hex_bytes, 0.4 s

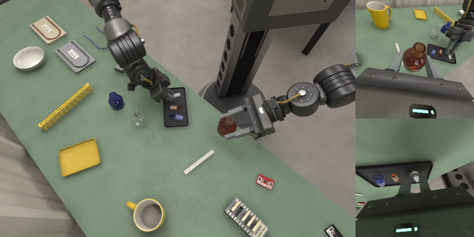R -43 684 447, 44 89 12, -26 0 97, 20. L 135 571 261, -86 50 -12, -14 0 99, 54. Camera 707, -2 89 45, 100 2 0

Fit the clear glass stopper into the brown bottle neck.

74D79A64F8A08AE5EEFFF800800800800800800995
